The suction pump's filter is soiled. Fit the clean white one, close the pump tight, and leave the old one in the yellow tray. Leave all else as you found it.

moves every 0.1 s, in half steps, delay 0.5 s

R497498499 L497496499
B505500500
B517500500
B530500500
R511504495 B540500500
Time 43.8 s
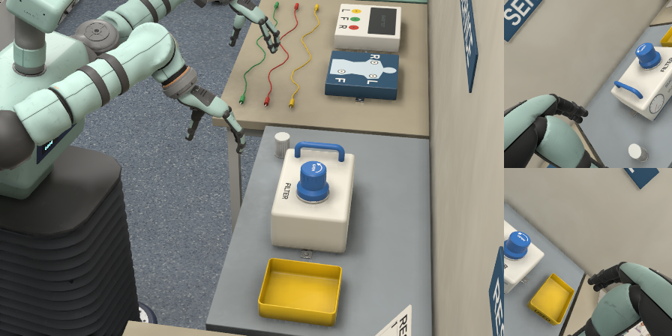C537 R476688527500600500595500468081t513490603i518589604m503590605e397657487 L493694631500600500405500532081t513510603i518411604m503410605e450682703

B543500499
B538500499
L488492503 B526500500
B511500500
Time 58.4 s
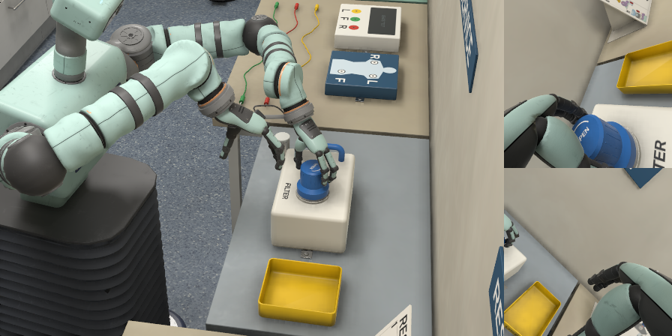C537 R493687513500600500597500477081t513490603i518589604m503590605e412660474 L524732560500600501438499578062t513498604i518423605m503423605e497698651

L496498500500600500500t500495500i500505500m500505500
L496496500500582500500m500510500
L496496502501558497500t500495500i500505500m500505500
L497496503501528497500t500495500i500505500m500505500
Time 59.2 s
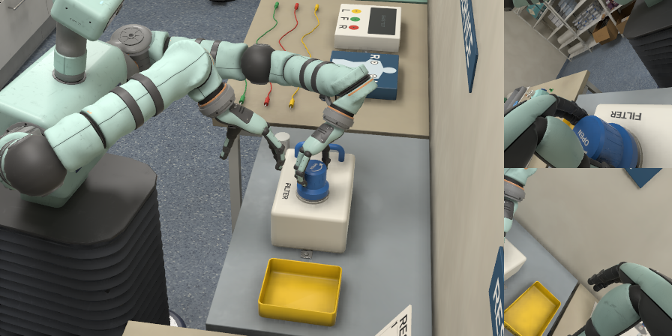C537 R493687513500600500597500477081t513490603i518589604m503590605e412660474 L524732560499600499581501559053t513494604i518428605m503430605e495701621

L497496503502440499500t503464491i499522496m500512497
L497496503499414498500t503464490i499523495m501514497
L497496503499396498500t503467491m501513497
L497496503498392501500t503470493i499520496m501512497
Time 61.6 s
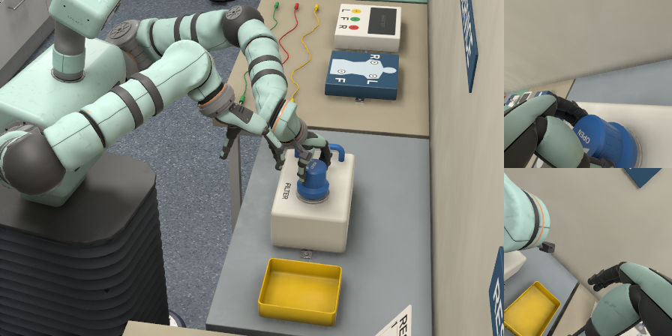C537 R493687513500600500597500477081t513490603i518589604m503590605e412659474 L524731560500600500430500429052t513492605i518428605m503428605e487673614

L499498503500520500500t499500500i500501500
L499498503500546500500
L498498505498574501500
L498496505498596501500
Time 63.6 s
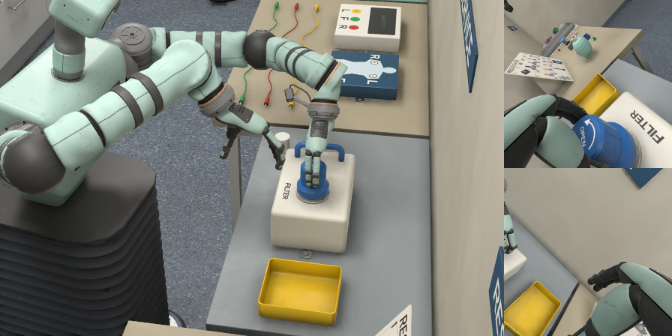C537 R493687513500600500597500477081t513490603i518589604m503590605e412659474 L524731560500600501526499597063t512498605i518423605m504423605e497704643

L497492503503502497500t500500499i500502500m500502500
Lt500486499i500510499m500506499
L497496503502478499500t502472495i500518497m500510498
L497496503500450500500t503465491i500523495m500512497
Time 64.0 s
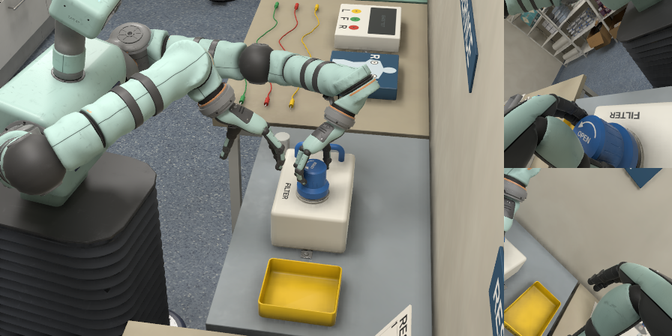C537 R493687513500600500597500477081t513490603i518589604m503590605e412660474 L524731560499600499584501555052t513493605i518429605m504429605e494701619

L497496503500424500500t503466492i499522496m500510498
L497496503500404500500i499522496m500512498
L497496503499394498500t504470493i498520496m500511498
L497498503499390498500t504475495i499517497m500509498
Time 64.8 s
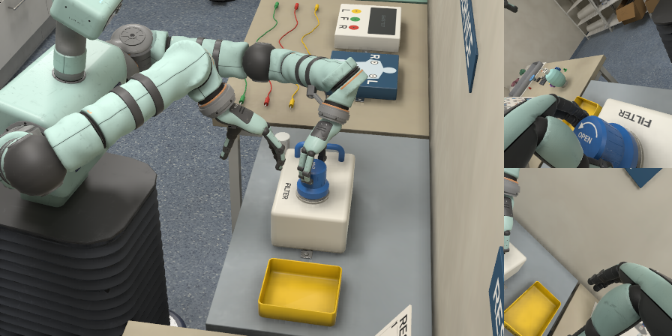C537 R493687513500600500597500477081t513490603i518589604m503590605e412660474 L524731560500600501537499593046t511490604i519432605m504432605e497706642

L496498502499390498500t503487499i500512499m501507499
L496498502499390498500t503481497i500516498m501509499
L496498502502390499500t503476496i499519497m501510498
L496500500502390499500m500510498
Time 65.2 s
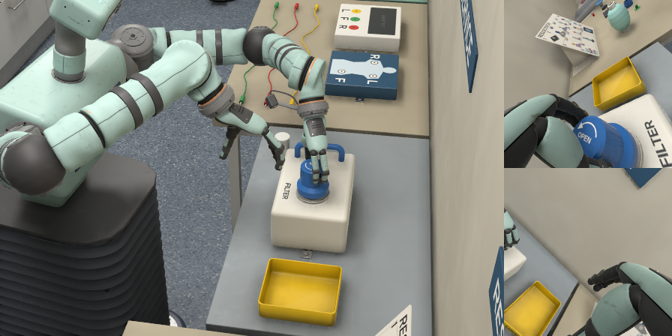C537 R493687513500600500597500477081t513490603i518589604m503590605e412660474 L524731560500600501465499594047t511491604i518431605m503431605e497702651

L496500500502390499500e472432400
L496500502502392499500t503480497i499516498m500508499
L496498502502406499500t501492500i500507500m500503500
L496498502502426499500t499500500i501500500m500499500e464472420
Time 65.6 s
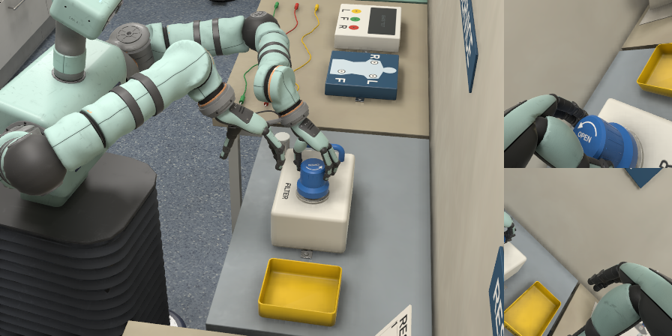C537 R493687513500600500597500477081t513490603i518589604m503590605e412660474 L524731560500600499407500537047t512491604i518431605m504431605e497691644

L496498502502456499500t499501500i500499500
Lt500502500i500498500m501498500
Lt500502500i499498500m501498500
L499496503499498498500t500505500i500496500m500496500
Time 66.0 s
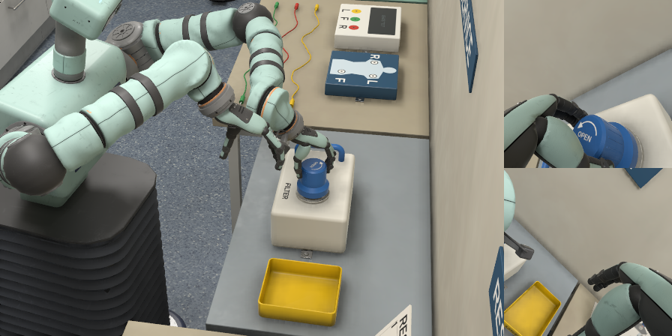C537 R493687513500600500597500477081t513490603i518589604m503590605e412660474 L524730560500600500414499449047t513490604i517431605m503432605e490674620

Lt500506500i500494500m500494500
L499496503500500500500i500497500
L499496503500502500500m500498500
L499498503500524500500
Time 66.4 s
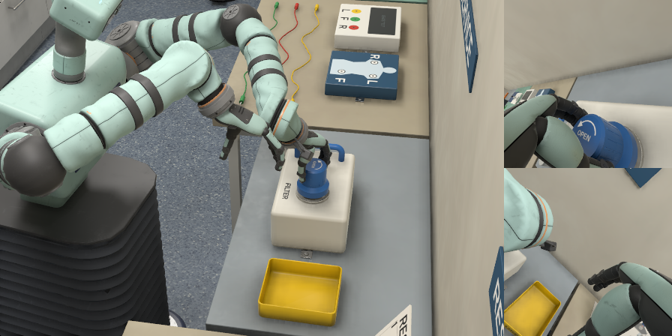C537 R493687513500600500597500477081t513490603i518589604m503590605e412660474 L524731560500600500431500428052t513492604i518428605m504429605e486672614

L497498503500550500500
L498498505500576500500
L500498504498598501500
L499498503498606501500
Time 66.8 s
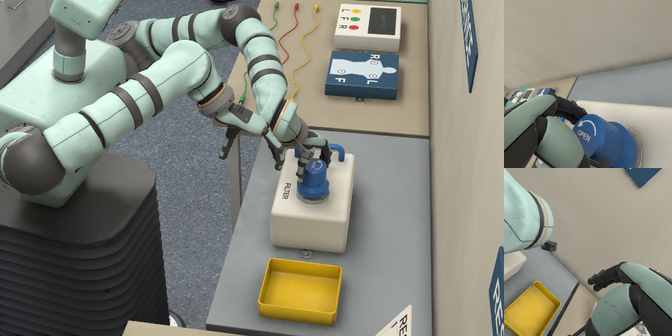C537 R493687513500600500597500477081t513490603i518589604m503590605e412660474 L524731560500600500431500427062t512498605i518423605m504423605e486672614

L499496503500608500500
L499496503500608500500
L497498503499608503500
L499498503499608503500
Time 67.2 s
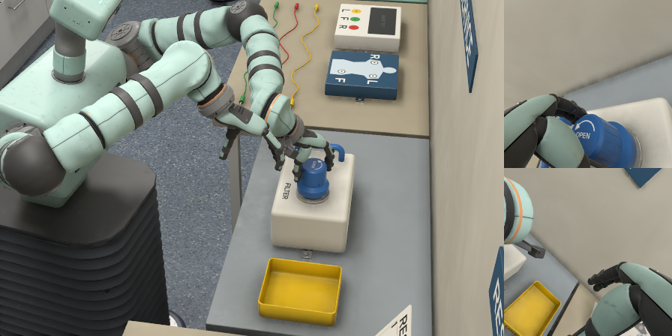C537 R493687513500600500597500477081t513490603i518589604m503590605e412660474 L524731560500600501410500456063t513498605i518423605m504423605e491674623

L498498501498608501500
L498498501498608501500
L500500500499608503500
L499500498499608503500
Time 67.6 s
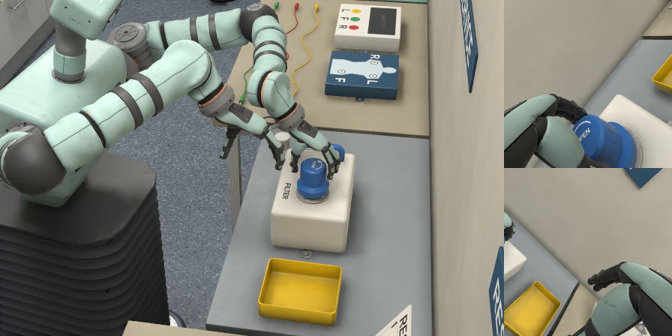C537 R493687513500600500597500477081t513490603i518589604m503590605e412660474 L524731560500600501407500537063t513498605i518423605m504424605e496687644

L497498499498608501500
L496498502500608500500
L496496502500608500500t500498500i500502500m500502500
L497494499499596498500t500493500i500507500m500507500
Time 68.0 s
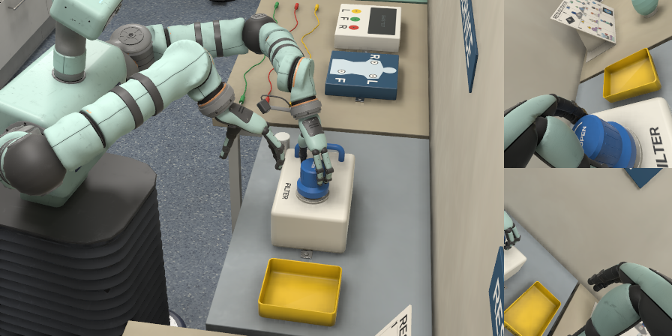C537 R493687513500600500597500477081t513490603i518589604m503590605e412660474 L524731561500600501474499597063t513498605i518423605m504424605e497700650

L496496500501576497500t500488500i500512500m500511500
L495496502501544497500t500493500i500504500m500502500
L496496502502516499500t501482498i500511499m500505499
L497494503t502469493i499518497m500508498
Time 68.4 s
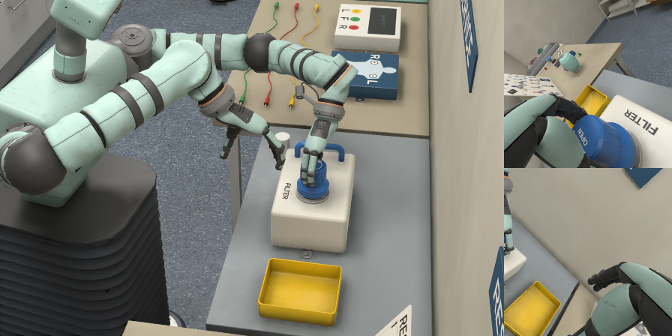C537 R493687513500600500597500477081t513490603i518589604m503590605e412660474 L524731561499600500554500584063t513498605i518423605m504424605e497702632

L495494504501498497500t502465491i499522496m500511498
L495494502501478497500t502464490i499524495m500513498
L495494502502454499500i499525494m500514497e515526552
L496494502502426499500i499524495m500513497
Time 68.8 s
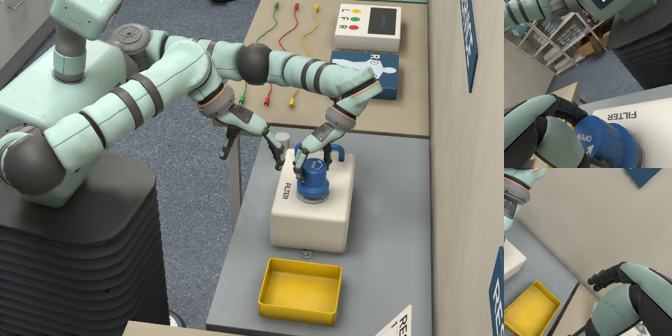C537 R493687513500600500597500477081t513490603i518589604m503590605e412660474 L524731560499600499586501551050t513493605i518431605m504431605e494699620

L496494502500404500500t501467491i500521496m501511498
L497494503497396499500t501470493i500519497m501509498
L497494503499392498500t501474495i500516498m501508499
L496496502500392500500t502477496i499515498
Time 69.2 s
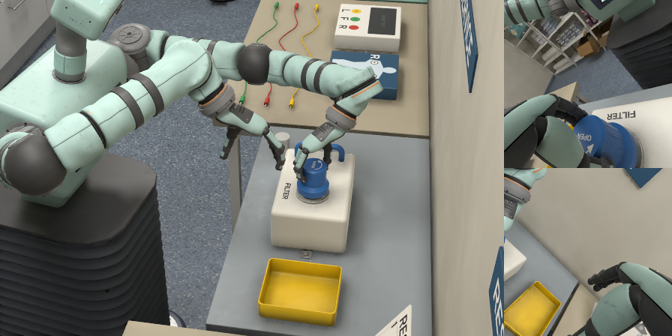C537 R493687513500600500597500477081t513490603i518589604m503590605e412660474 L524730560500600500580500560047t513490605i518431605m503432605e496701625

L496496502500394500500t502479496i499514498m500508498
L496496502500394500500t503480497i499513498
L498496501500392500500t504479496i499514498
L499496503500392500500t505475495i498517497m500510498
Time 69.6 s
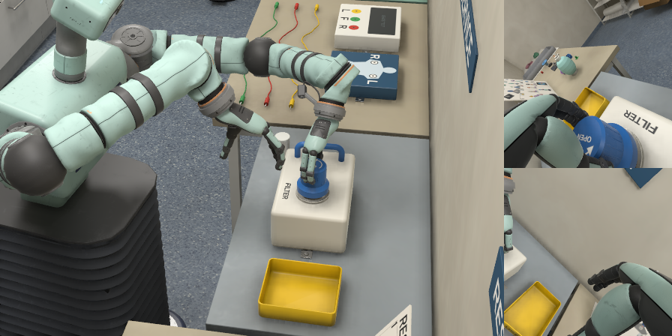C537 R493687513500600500597500477081t513490603i518589604m503590605e412660474 L524730560500600501520499598047t511490605i519431605m504431605e497704646

L496496502502392499500t505472494i498520497m500512498
L496496502502392499500t505469492i499523496m500513498
L496496502502392499500t504468491i499523495
L497496503502392499500
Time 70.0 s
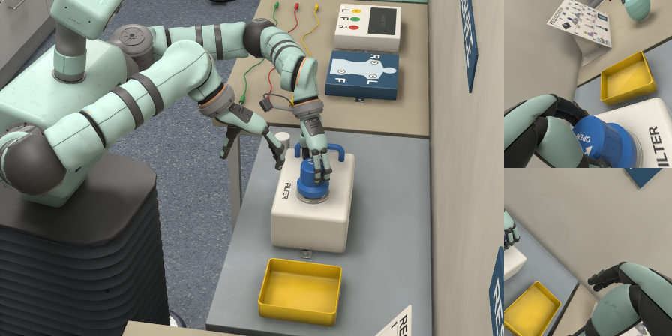C537 R493687513500600500597500477081t513490603i518589604m503590605e412660474 L524730560500600500451499587047t510490604i519431605m503430605e497698652

L497496503504392498500t503469492
L499496503504406498500t502471493i499522496
L499496503502428499500t501473494i499520497m501511498
L497492503502448499500t501476495i499518497m501510498e471478441
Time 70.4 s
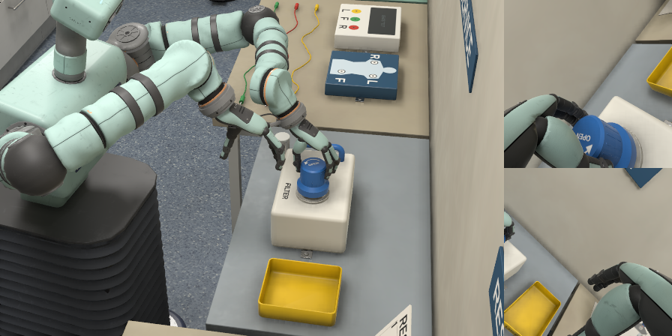C537 R493687513500600500597500477081t513490603i518589604m503590605e412660474 L524730560499600499403499523047t512489604i518430605m503430605e496686641

L497488503502464499500t501478496i498517498e475480454
L499486503500480500500m501509498e483490473
Lt501478496i499516498e492496488
Lt501477496i499516498
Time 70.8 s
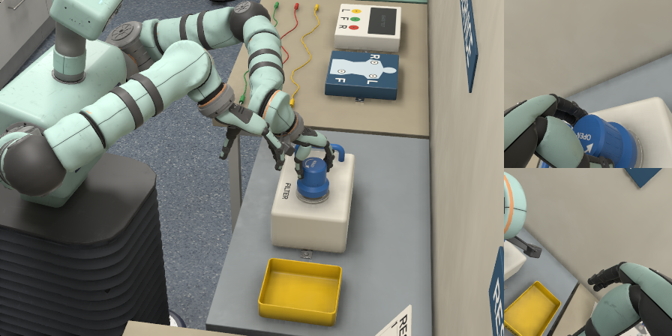C537 R493687513500600500597500477081t513490603i518589604m503590605e412660474 L524730560500600500418500443046t513489605i518430605m502431605e489673618

Lt502474494i499518497m501510498
Lt502470493i499520496m501511498
Lt502469492i500521496
Lt502468492i500522496
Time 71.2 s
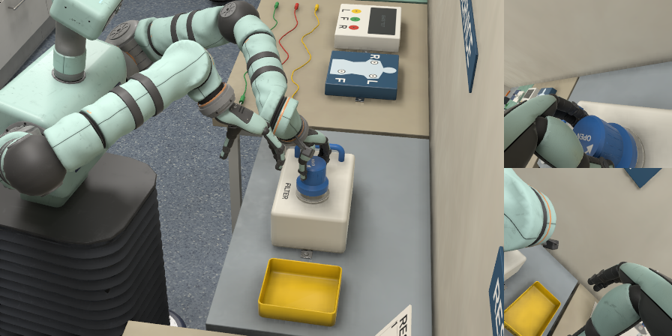C537 R493687513500600500597500477081t513490603i518589604m503590605e412659474 L524729560500600500433500426047t513490605i517431605m503431605e485670613

L498496505i499521496
Lt502470493
Lt502471493i499520496
Lt502472494i499519497m501510498
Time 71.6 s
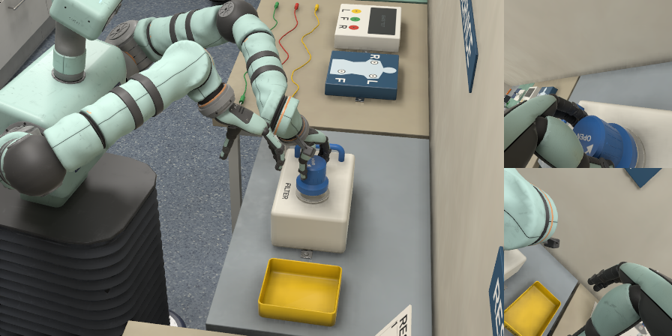C537 R493687513500600500597500477081t513490603i518589604m503590605e412660474 L524729560500600500433500426047t513490605i517431605m503431605e485669612

Lt501473494i499518497
L497490503t501475494i499517497m501509498
L497470503500504500500t501475495
L498450505500512500500
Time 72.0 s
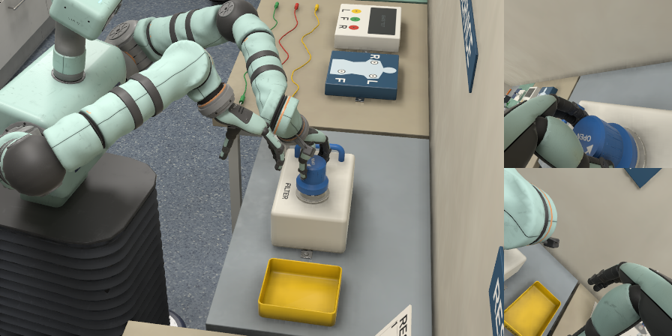C537 R493687513500600500597500477081t513490603i518589604m503590605e412660474 L524729560500600500433500426047t513490605i518431605m503431605e485669613

L499432512500522500500t502473494
L501430526500530500500
L506450552500534500500
L510480570500534500500
L512506574500534500500e529524599
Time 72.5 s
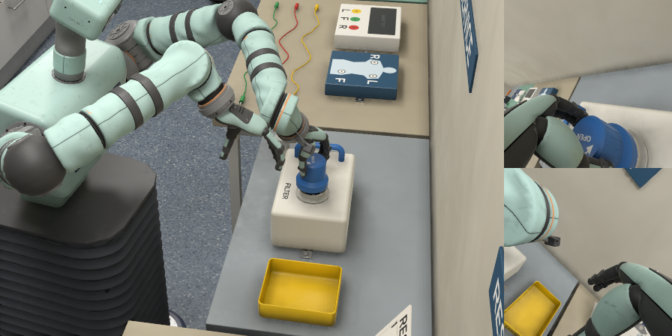C537 R493687513500600500597500477081t513490603i518589604m503590605e412660474 L524726560500600500432500427047t512491604i518431605m504431605e484668613

L508530562500534500500
L505556540501534502500
L502568519501530502500
L499566507500524500500
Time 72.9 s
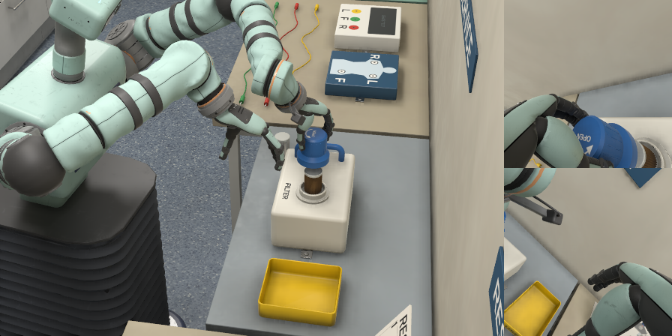C537 R493687513500600500597500477081t513490603i518589604m503590605e412660474 L525713566500600500418500443047t512491604i518431605m504431605e485661625

L496554502500518500500
L498536501
L498520501500502500500t501483498i499511499m500506499
L496508502t500497500i500502500m500501500
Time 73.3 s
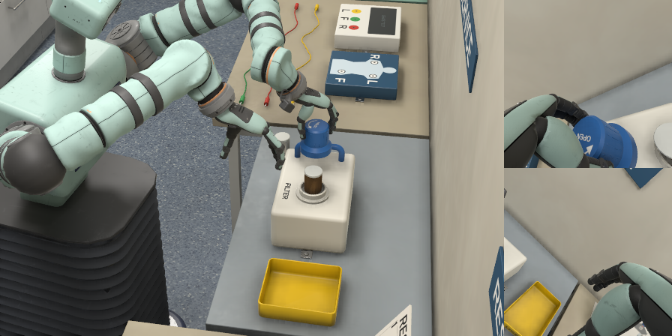C537 R493687513500600500597500477081t513490603i518589604m503590605e412660474 L527723580500600500405500469047t512491604i518431605m504431605e492671647

Lt500501500i500499500m500499500
L498500501t500501500i500498500m500498500
Lt500501500i500498500m500498500
Lt500502500i500498500m500497500
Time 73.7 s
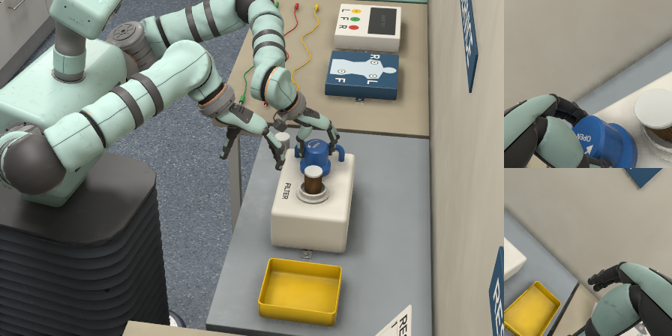C537 R493687513500600500597500477081t513490603i518589604m503590605e412660474 L527734580500600501402500480047t512491604i518431605m504431605e494677649

Lt500508500i500493500m500493500
hold
Lt500504500m500496500
L497496499i500499500
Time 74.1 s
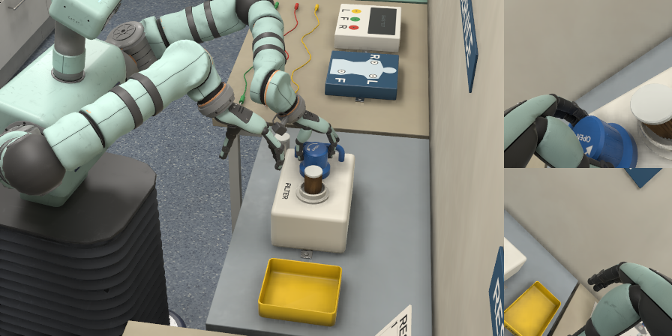C537 R493687513500600500597500477081t513490603i518589604m503590605e412660474 L527734580500600501402500480051t512493604i518430605m504430605e494678649

L497496499
hold
hold
R511508519500498500500t500502500i500499500m500499500 L496470502
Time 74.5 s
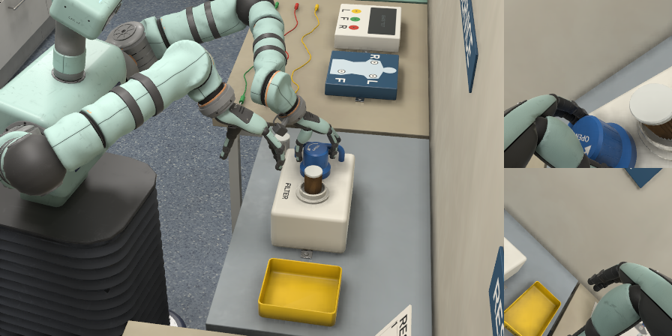C537 R493687513500600500597500477081t513490603i518589604m503590605e412660474 L527735580500600501402500480063t512499605i518424605m504424605e494678649

R525520541500496500500t500507502i500495501m500497500 L496446506t501499500
R535528559500496500500t500502501i500496501 L488444532500504500500
R545534570500494500500t500503501i500496501 L479454560500508500500
R549538579499492498500 L471478581498510501500
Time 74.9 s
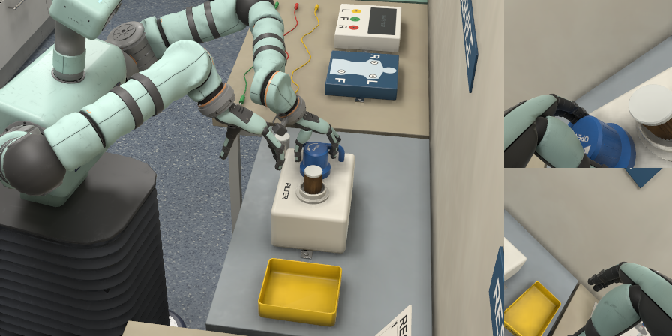C537 R493687513500600500597500477081t513490603i518589604m503590605e412660474 L527735579500600501402500480065t512500604i518423605m504423605e494678648

R549538579499494498500t500508502i500495501m500498500 L465504593500510500500t500499500
R548538577502494499500t500501500i500499500 L465524593500510500500i500501500m500501500
R549538574502494499500t500502499i500497499m500495500 L467540583501510502500
R548540573501494497500t500500499i500498499m500495500 L473560563501508502500
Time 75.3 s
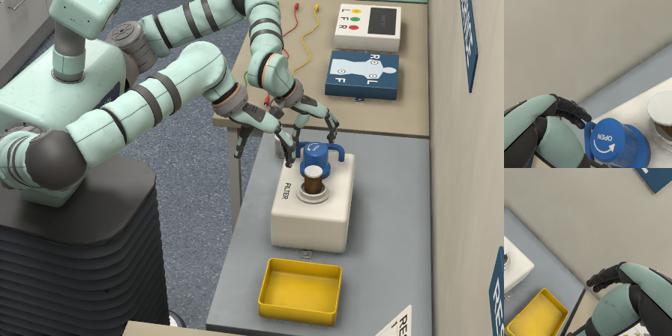C537 R499693522499600500598501480080t513493604i518585605m503587605e419660477 L525725584500600501402500482064t513499605i518423605m504423605e492673652

R547542571501494497500t500502499i500497499m500495500 L481572541501506502500
R546544567501494497500t500504500i500497500m500495500 L490566522
R541546561499494498500t500504500i500497500m500495500 L494550507
R526544543t500507501i500494501m500498500 L496524500
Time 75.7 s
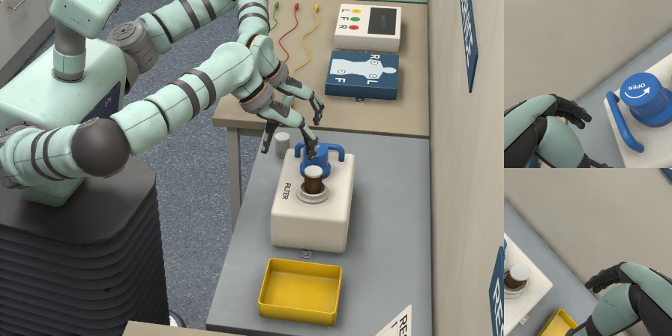C537 R512703542499600500599501485073t513497605i518581606m503585605e437663491 L517729605501600500400500491063t513498604i518423605m504423605e484675677

R513536523501498497500t500516500i500488500m500495500 L497504499
R503518507t500501500i500498500m500499500
Ri500504500m500499500
hold
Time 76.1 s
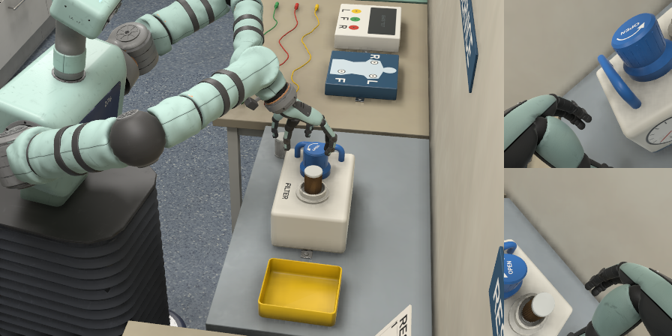C537 R523714557499600500599501489064t513501605i518577605m504578605e448669504 L515744611500600500400500494062t513498604i518423605m504423605e483682683

hold
hold
hold
R497496497
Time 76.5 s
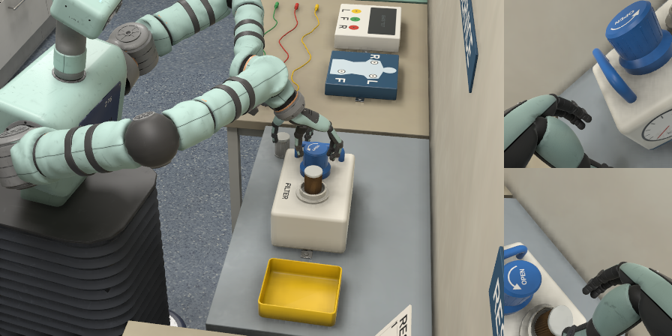C537 R525719560500600500600500490054t513507605i518572605m504575605e450673507 L515745611500600500400500493062t513498604i518423605m504423605e483682683

R496496495 L498496496
hold
hold
hold
R496514500t500503500i500497500m500497500 L492500521t500499500i500501500m500501500
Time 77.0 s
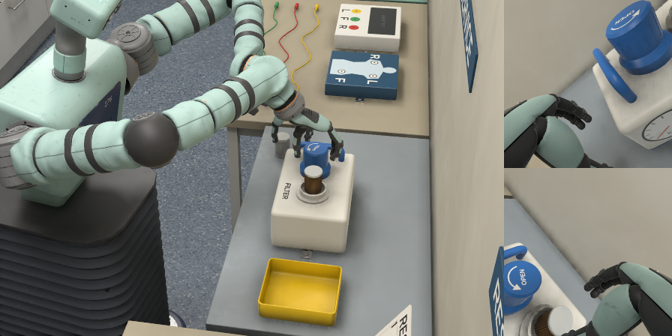C537 R525719560500600500600500490059t513504605i518576606m504575605e450673507 L515745611500600500400500493062t513498604i518423605m504423605e483682683

R495534502i500499500m500499500 L487502543t500498500i500502500m500502500
R495544502t500501500m500498500 L483502560t500495500i500503500
R496548500t500505500i500495500m500494500 L482504567t500498500i500502500m500502500
R497542499t500510500i500490500m500488500 L482516563t500498500i500502500
R497532497t500510500i500489500m500488500 L486528552t500493500i500505500m500503500
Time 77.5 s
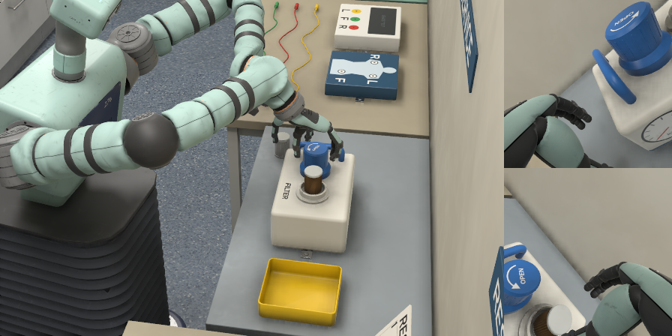C537 R525719560500600500600500490059t513504605i518576606m504575605e450672507 L515745611500600500400500493062t513498604i518423605m504423605e483682682

R498516496t500510500i500489500m500493500 L492538530t500497500i500504500m500504500
Rt500503500i500494500m500495500 L495546509t500496500m500502500
R497498499t500499500i500498500m500499500 L499544498i500502500m500502500
Rt500504499i500496499m500498500 L499536498t500493500i500507500m500506500
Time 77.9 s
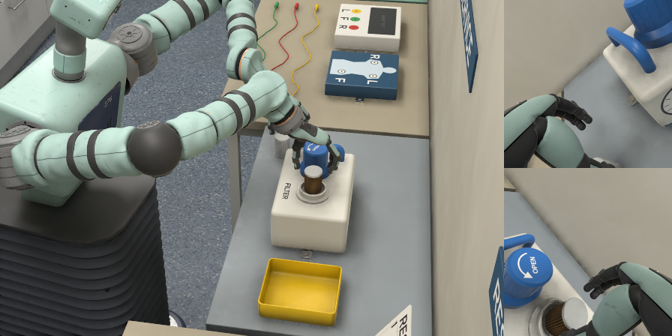C537 R524729561500600500600500490054t513506605i518573606m504573605e452677506 L512746624500600500400500493057t513495605i518426605m504425605e474683694

Rt501511498i500494498m500498499 L497518499t500490500i500511500m500512500
Rt501515497i500492498m500496499 Lt500499500i500502500m500503500
Rt501513497 Lt500494499i500504499m500502499
Rt501514497i500490498m500494498 Lt500490498i500506499m500501499
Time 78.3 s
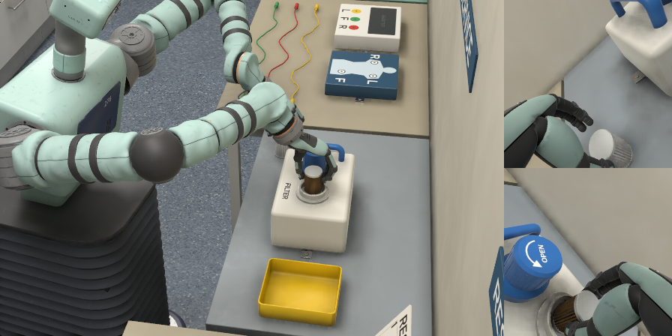C537 R524733560500600500600500490033t513516605i518562606m504561605e452680506 L511755631500600500400500493049t513491605i518430605m504429605e470685698

Lt500489498i500507499m500503499
R497492499i499490498 Li500507499m500503500
R497468499m500495499 Lt501491499i499508499m500503500
R497442493 L497492499
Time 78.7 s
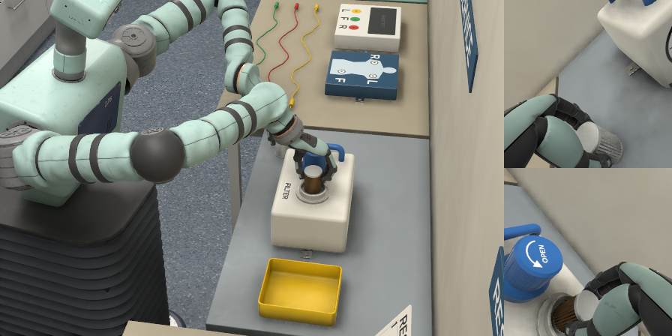C537 R524734561500600500600500490031t513516605i518561605m504560605e452680506 L511760631500600500400500493035t513484605i518437606m504437605e472688697

R493434470500498500500e485478481 L497468499i499508499
R488442444e476482461 L497442497t501490498
R484476417500498500500e471502441 L498418490502502499500
R482512403500496500500e465520428 L500402485502506499500
